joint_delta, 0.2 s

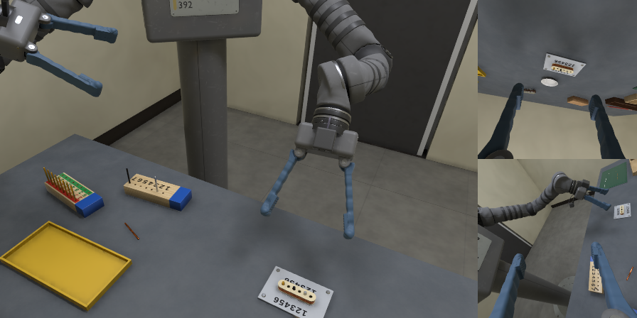R joints 13 57 8 118 -89 102 -55, 395 -238 315, 3 90 -43, 89 -22 -40, 124. L joints 48 27 -50 92 -156 72 172, 692 69 121, 58 -41 -71, 57 82 0, 124. Camera 1090 -145 548, -80 19 -57, 23 97 1

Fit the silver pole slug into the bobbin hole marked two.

done
